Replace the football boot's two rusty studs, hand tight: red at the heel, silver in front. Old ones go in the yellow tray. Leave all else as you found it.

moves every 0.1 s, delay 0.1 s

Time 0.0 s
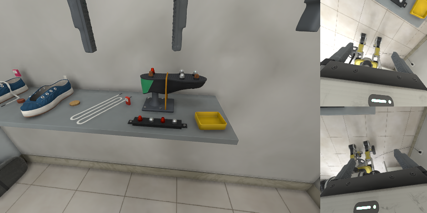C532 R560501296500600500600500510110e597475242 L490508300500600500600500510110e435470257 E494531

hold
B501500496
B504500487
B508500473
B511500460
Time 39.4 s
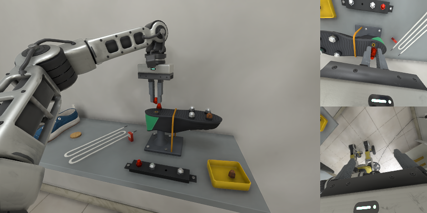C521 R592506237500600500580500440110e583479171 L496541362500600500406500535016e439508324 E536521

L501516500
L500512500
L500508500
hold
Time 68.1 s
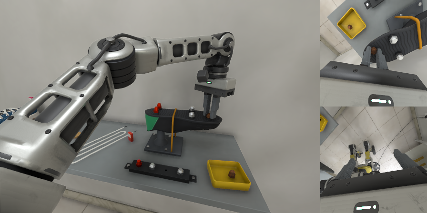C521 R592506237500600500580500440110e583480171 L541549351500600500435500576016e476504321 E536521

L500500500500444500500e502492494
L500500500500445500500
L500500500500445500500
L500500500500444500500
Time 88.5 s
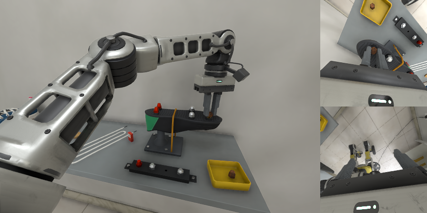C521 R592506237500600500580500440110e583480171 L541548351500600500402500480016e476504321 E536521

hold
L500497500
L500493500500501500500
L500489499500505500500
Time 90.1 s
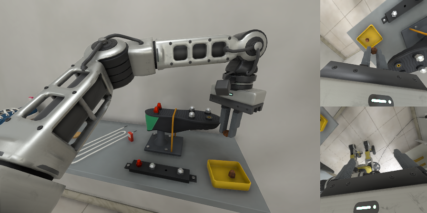C521 R592506237500600500580500440110e583479171 L546553327500600500456500590016e474505322 E536521

L501533495500534500500
L500533497500531500500
L500531499500527500500e499514506
L500526500500517500500e500510504
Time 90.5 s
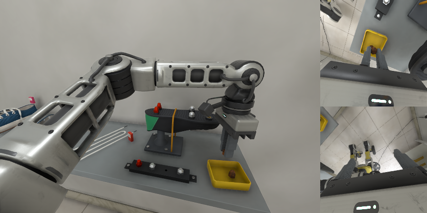C521 R592506237500600500580500440110e583479171 L546567325500600500503500600016e474512326 E536521

L500522500500507500500
L500516500500502500500
L500511500
L500505500
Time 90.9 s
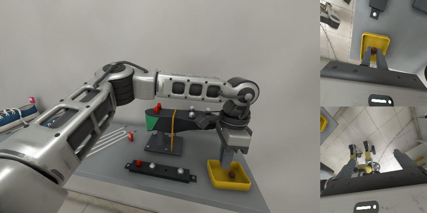C521 R592506237500600500580500440110e583480171 L546576325500600500515500599016e474517327 E536521

L500502500
hold
hold
L500507500
L500515500
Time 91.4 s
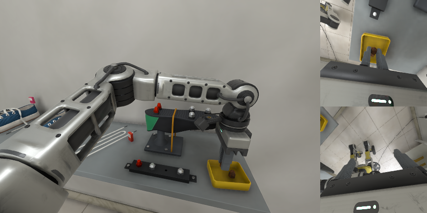C521 R592506237500600500580500440110e583480171 L546577325500600500515500599016e474517328 E536521

L500518500
L500516500
L500512500
L500508500500500500511
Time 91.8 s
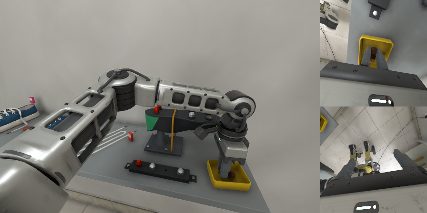C521 R592506237500600500580500440110e583480171 L546584325500600500515500599016e475520328 E536521

L500505500
hold
L500500500
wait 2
L500492500
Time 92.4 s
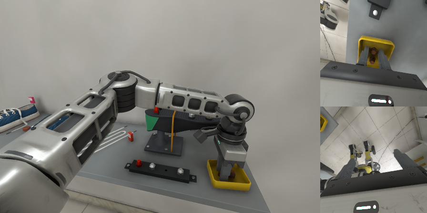C521 R592506237500600500580500440110e583480171 L546586325500600500515500599027e475521329 E536521

L499483500500501500503
L492474500500506500500
L483471501500511500500
L467483502500517500500
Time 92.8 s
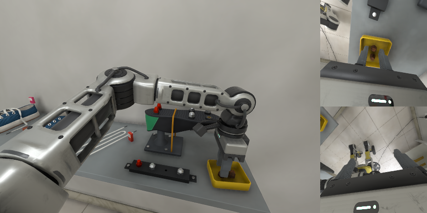C521 R592506237500600500580500440110e583480171 L545579325500600500518500598030e473519328 E536521

L453497502500522500500e454499505
L448504502500524500500
L452504502500524500500
L463503502499522501500
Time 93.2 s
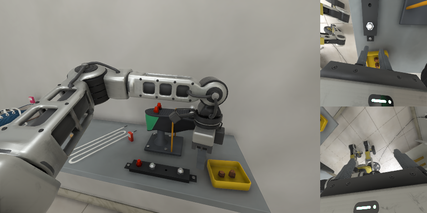C521 R592506237500600500580500440110e583479171 L527575325501600501547499588030e455518330 E536521

L474502501499519501500
L487501500500511501500
hold
hold
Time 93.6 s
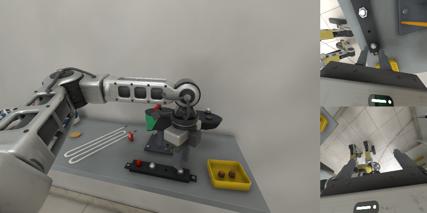C521 R592506237500600500580500440110e583479171 L515576326500600500568500573030e443521330 E536521

L500500500500500500500
hold
L500501500
L501507500
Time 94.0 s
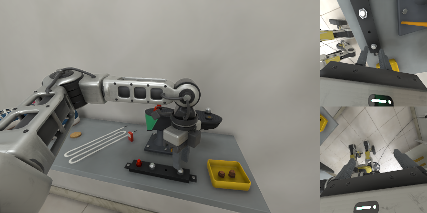C521 R592506237500600500580500440110e583479171 L515576326500600500569500573030e443521330 E536521

L500513500
L500515500
L500514501
L500511500
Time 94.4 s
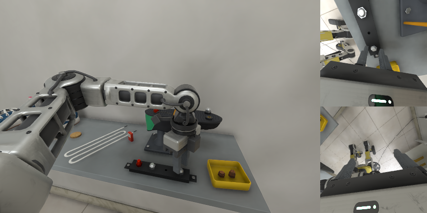C521 R592506237500600500580500440110e583479171 L515581326500600500569500573030e443522330 E536521

L500509500
hold
hold
hold
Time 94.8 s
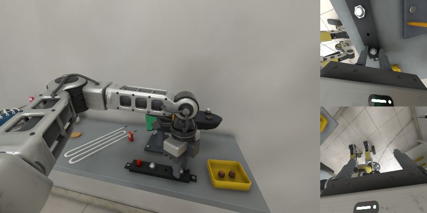C521 R592506237500600500580500440110e583479171 L515585326500600500569500573030e443524331 E536521

L500500500500500500470
hold
hold
hold
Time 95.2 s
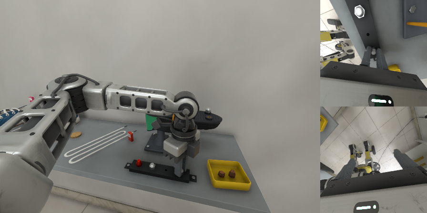C521 R592506237500600500580500440110e583479171 L515585326500600500569500573016e443524331 E536521

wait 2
L500495499
L500490499
L500482500500496500500
L500475501500490500500e500485496
L502467502500481500500
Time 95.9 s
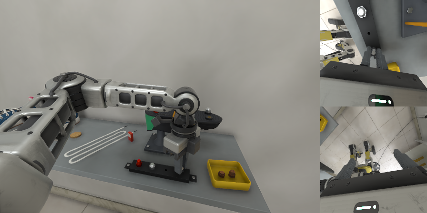C521 R592506237500600500580500440110e583479171 L515580326500600500567500574016e443522330 E536521

L505461504500474500500
L508459508500469500500
L511460511500467500500
L515463515500465500500
